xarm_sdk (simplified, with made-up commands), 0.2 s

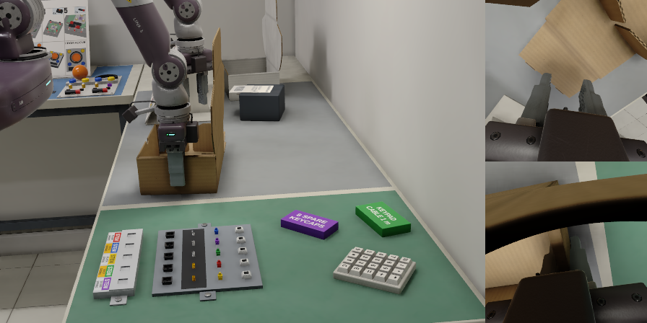R 462 -143 35, 0 0 -100, 0 -100 0, 13. L 465 193 104, -1 0 -100, -81 -59 1, 39. Base. Camera 644 -1332 513, -4 94 -35, 100 3 -4
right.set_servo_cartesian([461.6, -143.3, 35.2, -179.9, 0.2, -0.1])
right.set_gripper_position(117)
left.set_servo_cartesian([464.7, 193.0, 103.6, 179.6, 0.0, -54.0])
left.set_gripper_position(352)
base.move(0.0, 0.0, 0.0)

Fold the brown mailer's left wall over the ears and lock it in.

right.set_servo_cartesian([461.4, -142.9, 33.4, -180.0, -0.1, 0.0])
right.set_gripper_position(0)
left.set_servo_cartesian([466.8, 210.3, 97.1, 179.5, 0.0, -44.2])
left.set_gripper_position(334)
